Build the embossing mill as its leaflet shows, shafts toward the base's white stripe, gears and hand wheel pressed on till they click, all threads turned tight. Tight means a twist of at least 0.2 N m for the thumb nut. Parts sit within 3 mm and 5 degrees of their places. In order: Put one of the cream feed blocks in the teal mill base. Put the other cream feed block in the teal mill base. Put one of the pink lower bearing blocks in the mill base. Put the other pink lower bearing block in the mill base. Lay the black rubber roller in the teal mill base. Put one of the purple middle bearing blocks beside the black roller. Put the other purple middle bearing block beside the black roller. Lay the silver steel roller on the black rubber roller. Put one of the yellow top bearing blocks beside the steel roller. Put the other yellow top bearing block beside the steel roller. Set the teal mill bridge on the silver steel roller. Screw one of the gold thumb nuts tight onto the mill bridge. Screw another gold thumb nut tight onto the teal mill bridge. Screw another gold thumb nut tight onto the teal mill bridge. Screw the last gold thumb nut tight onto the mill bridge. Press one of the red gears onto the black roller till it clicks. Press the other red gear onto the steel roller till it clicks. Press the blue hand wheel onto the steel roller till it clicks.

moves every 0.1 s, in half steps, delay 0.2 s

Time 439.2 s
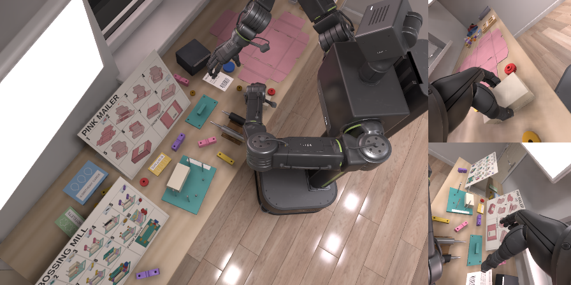C567 R514713407500600500412500452080t513490603i518589604m503590605r489590602l476588586e564670488 L554786424500600500469500405048t513493605i520432605m505432605r492466555l482467549e542715334

Li499514498r500500498l501500498
Lr500500498l500500498
Lr500500498l500500498
hold
Lr500500498l500500498
L502494499
L502474499
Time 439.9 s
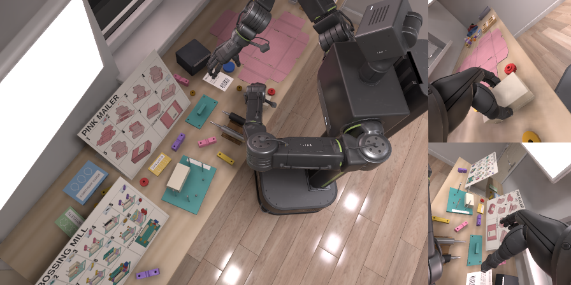C567 R514713407500600500412500452080t513490603i518589604m503590605r489590602l476588586e564670488 L554787424500600500469500405046t513492604i520433605m505432605r492466550l482467545e542715334

L499450492500498500500r500499499l500499499
L490434461500486500500
Re499500498 L480430424500474500500e502432419
L471432391500460500500
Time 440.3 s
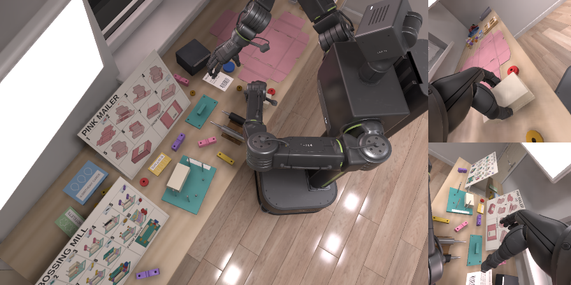C567 R514713407500600500412500452080t513490603i518589604m503590605r489590602l476588586e564670488 L554781423500600500470500405046t512492604i520433605m505432605r492466548l482467544e542713333

L464436370500454500500r499499499l500499499
L462440360499450498500
L459442357499448498500
L455446358499448498500e571458361
